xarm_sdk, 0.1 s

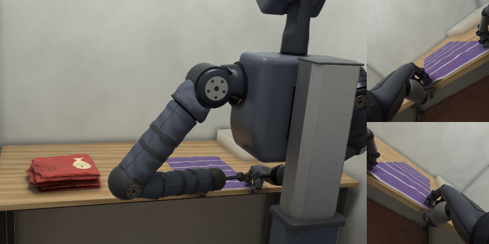R 356 -89 5, 48 7 -87, 88 0 48, 21, tips 15 31 123, 21 64 125, 4 72 125, -12 64 122, -28 66 109. L 357 108 4, 48 -8 -87, -87 1 -49, 21, tips 15 -30 123, 21 -65 124, 4 -68 125, -12 -64 122, -28 -65 109. Base. Camera -979 650 610, 92 -32 -24, -31 -95 7
right.set_servo_cartesian([355.8, -88.7, 4.8, 151.1, -3.6, 92.1])
right.set_gripper_position(190)
right.move_thumb(15.2, 31.4, 122.6)
right.move_index(21.1, 63.6, 124.8)
right.move_middle(3.8, 72.1, 124.6)
right.move_ring(-12.2, 64.2, 121.9)
right.move_little(-27.8, 65.9, 109.4)
left.set_servo_cartesian([356.7, 108.1, 4.4, -150.8, -3.6, -92.5])
left.set_gripper_position(189)
left.move_thumb(15.5, -30.1, 123.4)
left.move_index(20.8, -64.8, 124.2)
left.move_middle(3.8, -68.1, 124.7)
left.move_ring(-12.3, -63.6, 122.0)
left.move_little(-28.0, -64.8, 109.5)
base.move(0.0, 0.0, 0.0)

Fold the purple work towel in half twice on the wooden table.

right.set_servo_cartesian([352.2, -89.4, 2.6, 145.6, -3.6, 92.4])
right.set_gripper_position(157)
right.move_thumb(16.0, 32.5, 123.0)
right.move_index(20.9, 60.3, 124.0)
right.move_middle(3.7, 72.2, 124.4)
right.move_ring(-12.2, 63.9, 121.9)
right.move_little(-27.7, 65.8, 109.4)
left.set_servo_cartesian([352.1, 108.3, 2.2, -145.3, -3.6, -92.8])
left.set_gripper_position(153)
left.move_thumb(15.7, -32.9, 122.7)
left.move_index(20.8, -64.4, 124.0)
left.move_middle(3.8, -65.5, 124.3)
left.move_ring(-12.3, -62.4, 121.8)
left.move_little(-27.9, -64.6, 109.5)
base.move(0.1, 0.0, 0.0)
